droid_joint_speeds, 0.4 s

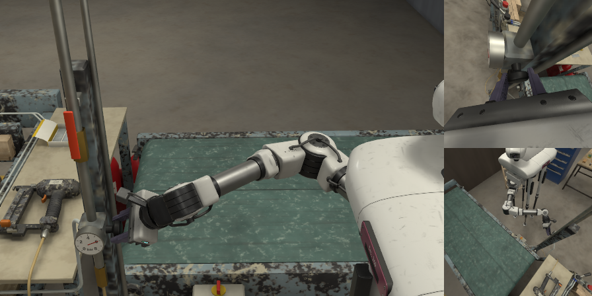R joints -29 101 -86 101 -128 73 33, 410 655 330, 36 71 -61, 86 1 52, 39. Torso joints 633. Camera -546 418 1117, 86 0 -52, -1 -100 -1

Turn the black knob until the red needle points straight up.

[-0.14, 0.17, -0.29, 0.09, -0.40, 0.21, -0.01, 1.00, 0.000]
